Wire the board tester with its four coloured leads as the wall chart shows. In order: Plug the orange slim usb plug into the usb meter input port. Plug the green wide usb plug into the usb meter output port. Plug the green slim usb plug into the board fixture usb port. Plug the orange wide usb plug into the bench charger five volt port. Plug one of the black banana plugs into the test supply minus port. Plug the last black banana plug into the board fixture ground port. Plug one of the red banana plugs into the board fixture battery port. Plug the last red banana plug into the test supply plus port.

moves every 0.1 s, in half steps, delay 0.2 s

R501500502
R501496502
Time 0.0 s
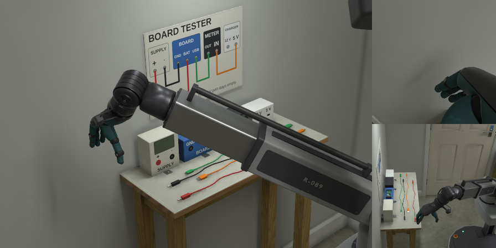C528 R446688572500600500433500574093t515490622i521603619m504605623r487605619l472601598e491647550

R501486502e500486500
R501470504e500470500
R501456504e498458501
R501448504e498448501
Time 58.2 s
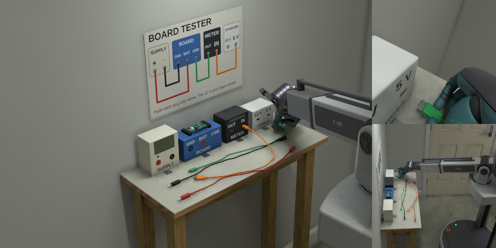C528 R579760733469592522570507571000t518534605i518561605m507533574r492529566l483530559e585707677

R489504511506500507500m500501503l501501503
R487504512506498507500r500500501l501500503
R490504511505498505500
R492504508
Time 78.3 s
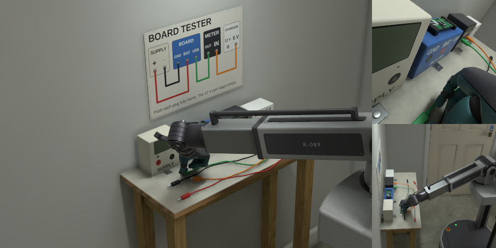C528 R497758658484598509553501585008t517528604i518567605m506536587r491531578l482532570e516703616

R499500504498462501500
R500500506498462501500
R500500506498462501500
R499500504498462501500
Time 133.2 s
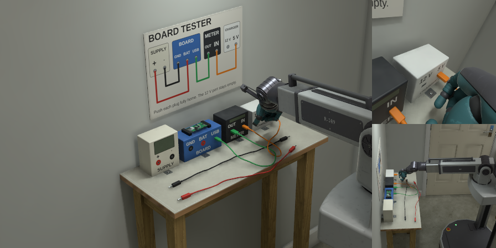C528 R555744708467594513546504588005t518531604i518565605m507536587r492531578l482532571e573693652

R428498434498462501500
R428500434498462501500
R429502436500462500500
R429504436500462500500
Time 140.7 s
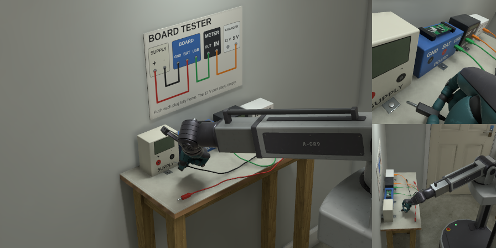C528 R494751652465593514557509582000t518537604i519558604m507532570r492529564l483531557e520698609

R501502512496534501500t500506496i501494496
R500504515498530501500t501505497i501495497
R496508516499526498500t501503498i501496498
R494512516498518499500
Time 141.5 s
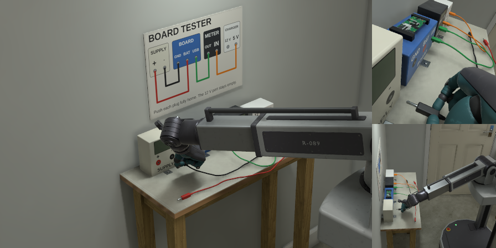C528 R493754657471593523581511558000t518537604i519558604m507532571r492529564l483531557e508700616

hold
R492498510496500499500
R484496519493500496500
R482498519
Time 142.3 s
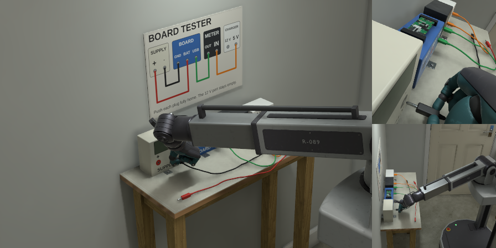C528 R489753660474594520582511557000t518537604i519558604m507532571r492529564l483531557e503699620

R496500509
hold
Ri501494497l501500501
R499500502t501504497i501493496
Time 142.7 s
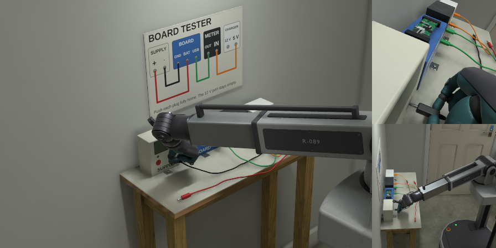C528 R488753662474594520582511557000t517537603i519558604m507532571r492529564l483531557e503699622

Rt501505497m500500499
Rt502508496i502490494m500500501
R497500505t502515491i503485489r500501499l501500502
R496500507t503520486i504480484
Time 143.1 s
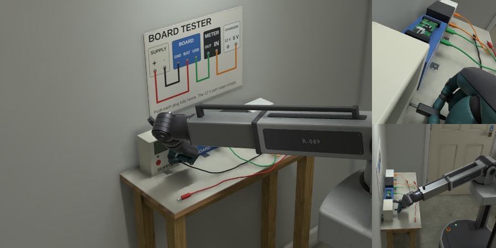C528 R488753662474594520582511557000t517537603i520558604m507532571r492529564l483531557e502699621

R494502510t503521485m500500499l501500501
R492502510t504522485i504480485r499500498
R491502513
R491502513
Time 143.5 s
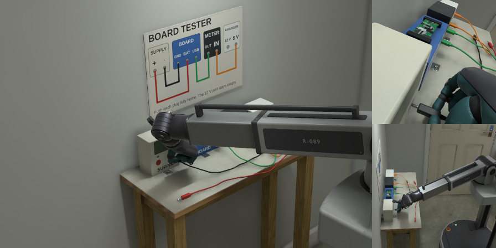C528 R487753663473594520582511557000t517537603i519557603m507532571r492529565l483531557e502699622

R491502513
R491502513
R491502513
hold
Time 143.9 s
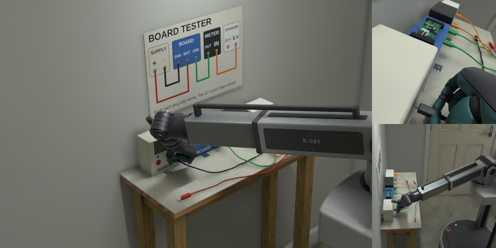C528 R486753664474594520582511557000t515538604i519557603m507532570r492529564l483531557e501699623

hold
hold
R504502499t505517489i504484489l501500500
R509502494t502506497i501494497r500500499l501500500
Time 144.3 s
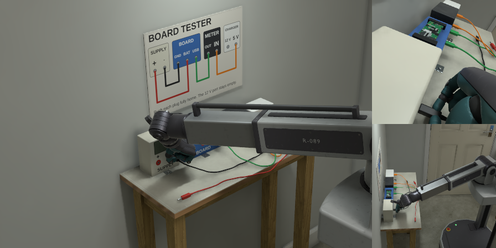C528 R486753664473594520582511557000t515538604i519557603m507532570r492529564l483531557e500699624

R509502494t499500500i500501500r500500501l500500501
Rt498499499r500500501l500500501
Rt498499499i500501500r499500500
R504502499r500500499
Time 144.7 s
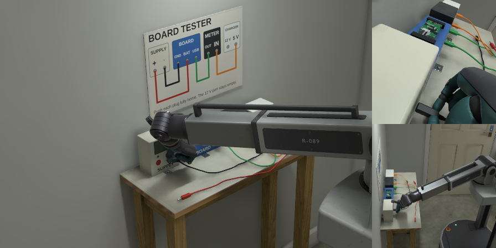C528 R487753663474594520581511557000t516536605i519559604m507532570r492529565l483531557e501699623

R509502494t499497501i499502500
R511502489t499496500i499504500
R510502491
Rt502499499m500500506r499501506l500499504
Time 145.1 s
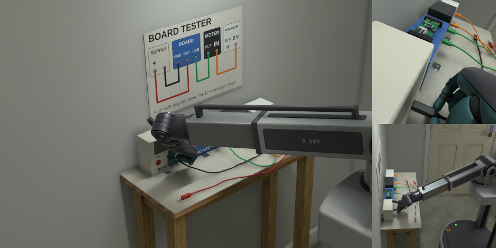C528 R488754662473594520582511557000t515533604i518561604m507532570r492529565l483531557e503700622

Rm500500508r499501507l500501509
Rt502501500m500502510r499501505l500501506
Rt501501500i500499500m499504512r500502508l500502510
R499498502t501505501i501496500
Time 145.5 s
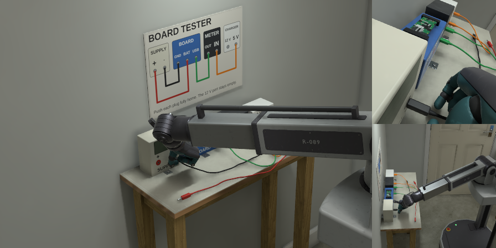C528 R489754661474594520582511557001t516532604i518563604m507533578r491530572l482531564e503700621

R497498503t501505500
Ri501495499l500501502
Ri500495499
Rt500501500i500495499
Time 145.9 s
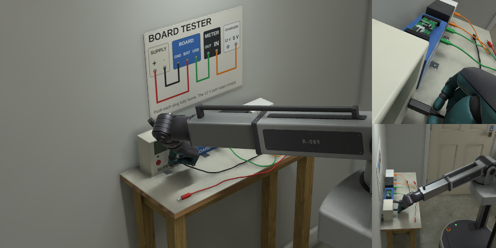C528 R488754661474594520582511557000t517537604i519559604m506536587r492532578l482532570e503700621

Rt500502500i501495499
Rt500500499i500498498
Rt500505497i501494496m500499497r500499497l501500498
R499500504t501509495i502491494m500498496r500499496l502499496
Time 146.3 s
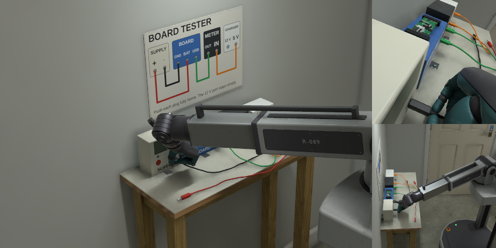C528 R488754661474594520582511557000t517537604i519556604m506536587r492532578l482532570e503699621

R498500507t501509495m500498496r500499496
R496500507t502509494m500498496r500499496l502499496
R494500510t502510494m501498496r500499496l501499496
R492502510i502492495m501499496r500499496l501499496
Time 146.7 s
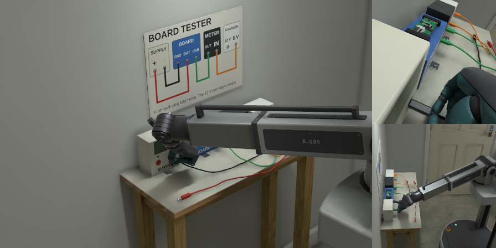C528 R488754661474594520582511557000t517538604i520554602m506534582r492531574l483531566e502700622

R491502513m500499496r500499496l501499496
Rm500499496r500499496l501500496
Rm500499496r500499496
Rm500499496r500499496
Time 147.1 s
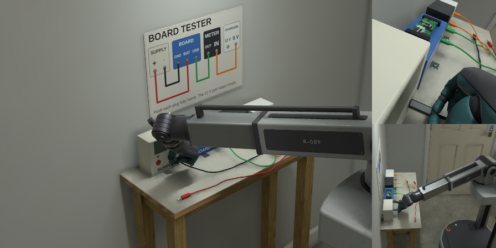C528 R488754662474594520582511557000t517538604i520554602m507532577r492529569l484530560e502700622

Rm500499496r500499496l500501498
hold
R494500508t502506496i501496497m500501502r499500500l500500502
R497500505t501499500i499503501r500500504l500501509
Rt501495500i499508502m500503508r499502507l500501508
Rt501493501i499509503m500502507r500502506l499501506
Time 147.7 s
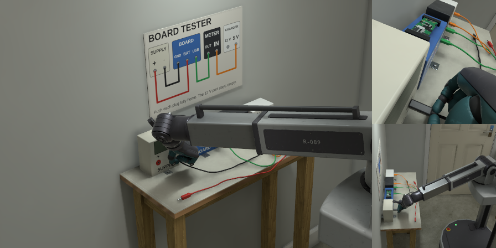C528 R488754662473594520582511557000t517538604i520555602m507532575r492528568l483530560e502700622

Ri499508503
Rt500498500i499503501m499501503r500501503l500500502
R504500499m499501503r499501504l500501505
R507500496l500501505
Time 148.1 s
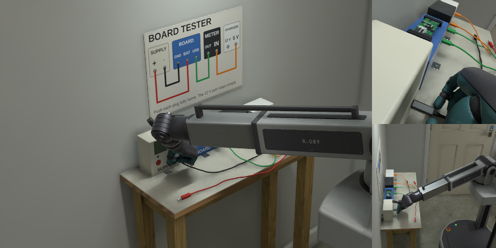C528 R488754662474594520582511557002t518532605i518564605m507534582r492530574l482531566e502700622

R507502496i500499500m500501503l500501502
Rm500501503l500501502
R501500502
Rm500501502
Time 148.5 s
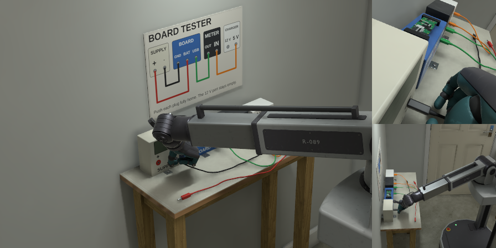C528 R489754661473594520582511557002t517532604i518563605m506535586r491531578l482532570e503700621

R502496501t500498500i500501500
R513480494500502500500i500502500
R529462492500506500500
R553460506499516498500
R573470526499528498500
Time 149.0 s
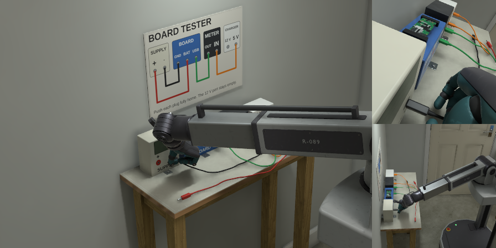C528 R490751660474594521582511556004t517531604i518565605m506536587r491531579l482532570e505696620

R585480539499534498500
R591486544499536496500
R594488547499538496500
R595490547501540496500
